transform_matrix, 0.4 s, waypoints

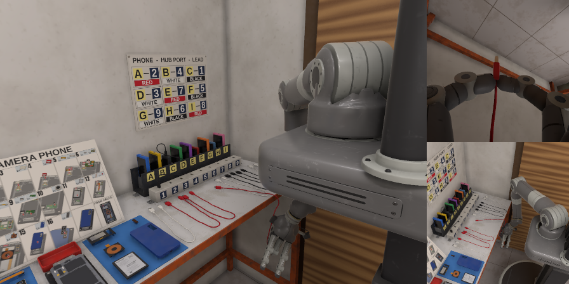R 396 -272 536, 44 18 -88, -52 85 -8, 1, tips 0 -15 158, 30 126 155, 0 9 160, -30 126 156. Base. Camera -108 535 1267, 68 -68 -27, -72 -70 -4
matrix: -0.734 -0.520 0.437 0.396 -0.494 0.850 0.183 -0.272 -0.466 -0.081 -0.881 0.536; gripper: 0.001; thumb: 0.000 -0.015 0.158; index: 0.030 0.126 0.155; middle: 0.000 0.009 0.160; ring: -0.030 0.126 0.156
base: 0.000 0.000 0.000

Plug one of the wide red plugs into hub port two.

matrix: -0.734 -0.520 0.437 0.381 -0.494 0.850 0.183 -0.272 -0.466 -0.082 -0.881 0.575; gripper: 0.000; thumb: 0.000 -0.002 0.150; middle: 0.000 -0.012 0.146
